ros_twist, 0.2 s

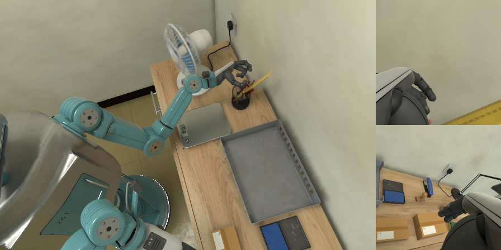R 476 77 338, 0 0 -100, 100 0 0, 96, tips 15 -12 123, 21 106 124, 4 106 125. L 422 696 209, 99 10 -10, 11 -99 6, 29, tips 16 -16 107, 16 -77 108, 6 -44 71. Camera 581 150 996, -32 30 -90, 86 49 -14

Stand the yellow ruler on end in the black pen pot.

right_twist: {linear: {x: 0.000, y: 0.000, z: 0.000}, angular: {x: 0.00, y: 0.00, z: 0.00}}
right_gripper: {position: 0.096}
right_thumb: {thumb_x: 0.000, thumb_y: 0.000, thumb_z: 0.000}
right_index: {index_x: 0.000, index_y: 0.000, index_z: 0.000}
right_middle: {middle_x: 0.000, middle_y: 0.000, middle_z: 0.000}
left_twist: {linear: {x: -0.037, y: -0.002, z: 0.006}, angular: {x: 0.00, y: 0.00, z: 0.00}}
left_gripper: {position: 0.029}
left_thumb: {thumb_x: 0.001, thumb_y: -0.001, thumb_z: -0.005}
left_index: {index_x: 0.000, index_y: 0.000, index_z: 0.000}
left_middle: {middle_x: 0.000, middle_y: 0.000, middle_z: 0.000}
